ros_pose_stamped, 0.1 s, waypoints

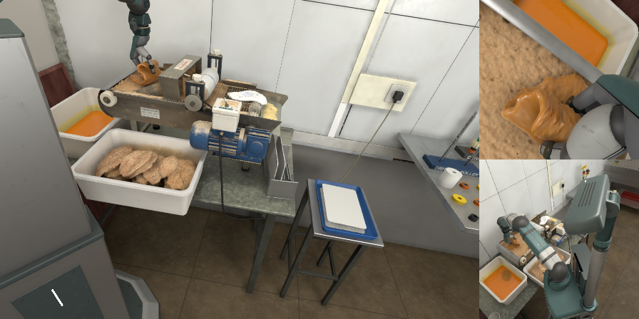R 336 -541 1076, -51 -31 -80, 71 37 -60, 7, tips 16 37 123, 21 58 125, 4 60 125. Base. Camera -619 -56 1465, 53 -60 -60, -68 -72 12
pose: {position: {x: 0.3356, y: -0.5408, z: 1.0765}, orientation: {x: -0.486, y: -0.815, z: 0.281, w: 0.148}}
gripper: {position: 0.0069}
thumb: {thumb_x: 0.0165, thumb_y: 0.0374, thumb_z: 0.1229}
index: {index_x: 0.0212, index_y: 0.0584, index_z: 0.1246}
middle: {middle_x: 0.0040, middle_y: 0.0603, middle_z: 0.1252}
base: {forward: 0.0000, left: 0.0000, turn_left: 0.000}

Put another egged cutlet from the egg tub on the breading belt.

pose: {position: {x: 0.3230, y: -0.5482, z: 1.0685}, orientation: {x: -0.486, y: -0.815, z: 0.279, w: 0.147}}
gripper: {position: 0.0000}
thumb: {thumb_x: 0.0164, thumb_y: 0.0465, thumb_z: 0.1197}
index: {index_x: 0.0203, index_y: 0.0521, index_z: 0.1227}
middle: {middle_x: 0.0044, middle_y: 0.0565, middle_z: 0.1236}
base: {forward: -0.0002, left: 0.0000, turn_left: 0.000}
